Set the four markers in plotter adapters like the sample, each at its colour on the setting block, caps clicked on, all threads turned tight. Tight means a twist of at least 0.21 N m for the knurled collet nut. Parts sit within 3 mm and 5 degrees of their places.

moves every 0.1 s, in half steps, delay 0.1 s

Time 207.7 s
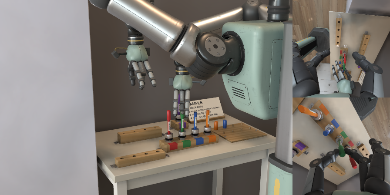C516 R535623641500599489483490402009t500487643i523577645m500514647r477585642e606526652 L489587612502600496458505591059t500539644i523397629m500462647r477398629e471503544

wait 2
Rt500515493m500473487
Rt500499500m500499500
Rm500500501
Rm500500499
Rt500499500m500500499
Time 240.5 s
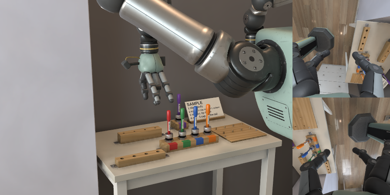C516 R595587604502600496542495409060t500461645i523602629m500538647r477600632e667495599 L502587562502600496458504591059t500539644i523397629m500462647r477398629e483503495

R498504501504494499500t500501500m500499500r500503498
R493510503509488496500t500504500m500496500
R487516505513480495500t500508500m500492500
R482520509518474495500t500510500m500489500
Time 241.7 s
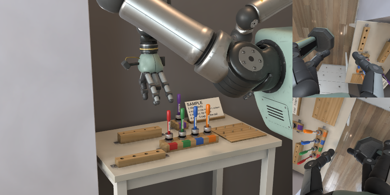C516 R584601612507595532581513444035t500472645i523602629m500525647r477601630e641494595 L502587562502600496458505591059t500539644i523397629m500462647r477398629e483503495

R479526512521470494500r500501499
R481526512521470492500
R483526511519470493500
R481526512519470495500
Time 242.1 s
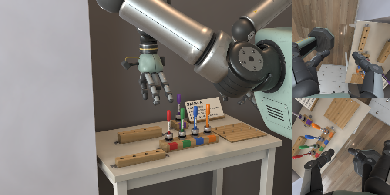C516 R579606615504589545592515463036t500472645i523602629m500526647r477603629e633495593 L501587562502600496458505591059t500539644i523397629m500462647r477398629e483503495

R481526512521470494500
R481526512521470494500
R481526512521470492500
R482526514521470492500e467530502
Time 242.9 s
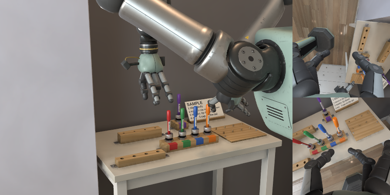C516 R570618621486572568599508512036t500472645i523602629m500526647r477603629e618506592 L502587562502600496458505591059t500539644i523397629m500462647r477398629e483503495

R488520509521470492500e497548527
R488522509519472493500e499544524
R477542518514480497500e498560529
R463558527506490500500e507586540
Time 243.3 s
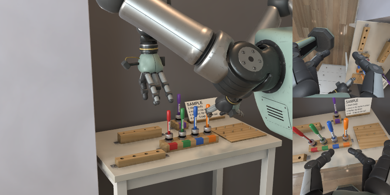C516 R566623624474563573594499535036t500472645i523602629m500526647r477603629e616516597 L502587562502600496458505591059t500539644i523397629m500462647r477398629e483503495

R460564530502496499500e517600545
R466560528e521594537
R480544521e521570526
R487526511e518550519
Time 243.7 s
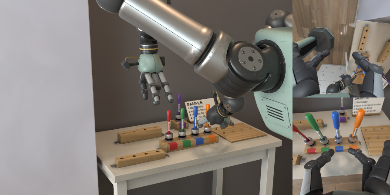C516 R557638631471561574592497539036t500472645i523602629m500526647r477603629e619539606 L501588562502600496458505591059t500539644i523397629m500462647r477398629e483503495

R495510504
hold
R502498499
hold
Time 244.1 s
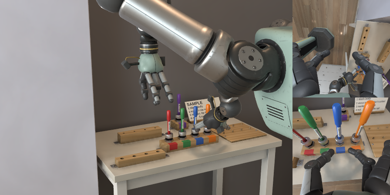C516 R555640632470560574592497539036t500472645i523602629m500526647r477603629e621542607 L502587562502600496458505591059t500539644i523397629m500462647r477398629e482502495

hold
hold
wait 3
R498506511500496500500e518508508
R493514526500490500500e538520522
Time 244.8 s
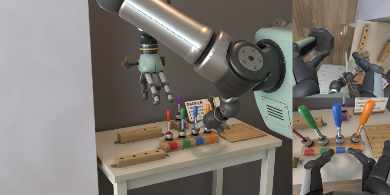C516 R555640632470560574592497540036t500472645i523602629m500526647r477603629e621542607 L502587562502600496458505591059t500539644i523397629m500462647r477398629e482502495

R490518536500486500500e547518522
R489516539501484502500e542510520
R486514536501488502500e532512511
R486510529e519520510
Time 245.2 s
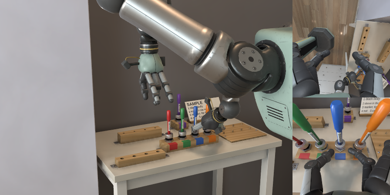C516 R552644640463560571588497548036t500472645i523602629m500526647r477603629e629545611 L502587562502600496458505591059t500539644i523397629m500462647r477398629e483503495

R487508522e513524506
R491506516e507518502
R498504507e503510501
hold
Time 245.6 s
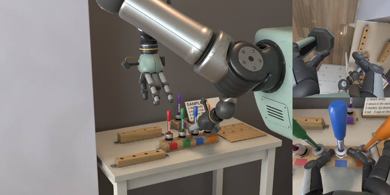C516 R549646645462560570587497549036t500472645i523602629m500525647r477603629e632549613 L501588562502600496458505591059t500539644i523397629m500462647r477398629e482503495

R503498501
hold
Rm500501500
hold
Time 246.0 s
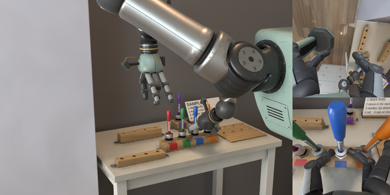C516 R549646645462560570587497549035t500472645i523602629m500525647r477603629e632549613 L502587562502600496458505591059t500539644i523397629m500462647r477398629e483503495

hold
Rm500502500
R501498502
hold
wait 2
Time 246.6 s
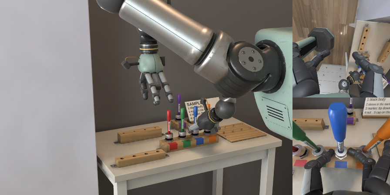C516 R549646645462560570587497549036t500472645i523602629m500526646r477603629e632549613 L502587562502600496458505591059t500539644i523397629m500462647r477398629e483503495

Rt500518499m500501500
Rt500522497m500489500
Rt500522496
Rt500525492
R508500503500500500500t500526490
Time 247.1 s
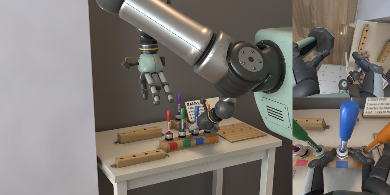C516 R548646645462560570587498550027t500481646i523602629m500525648r477603629e632549613 L501587562502600496458505591059t500539644i523397629m500462647r477398629e483503495

Rm500487498
Rm500485497
Rt500522490
Rm500483496
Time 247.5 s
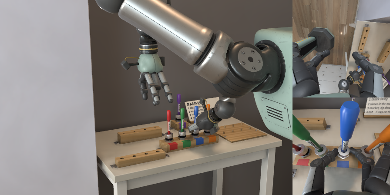C516 R548646644461560570587498550026t500485646i523602629m500528649r477603629e632549613 L501587562502600496458505591059t500539644i523397629m500462647r477398629e483503495

hold
hold
hold
R511500506500510500500
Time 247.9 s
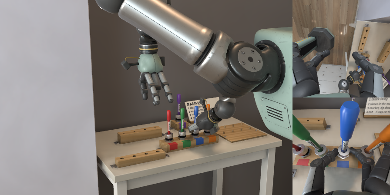C516 R548646644461560570587498550026t500485646i523602629m500528649r477603629e632549613 L501587562502600496458505591059t500539644i523397629m500462647r477398629e483503495

R511500506500518500500
R509500507501522497500
R509500507501522497500
hold
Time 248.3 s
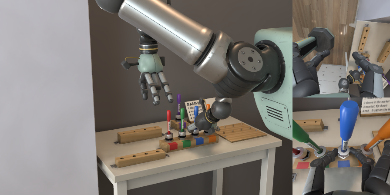C516 R548646644468561573591498541026t500485646i523602629m500528649r477603629e629554612 L501587562502600496458505591059t500539644i523397629m500462647r477398629e483503495

R513500506502506499500
hold
hold
R514500508
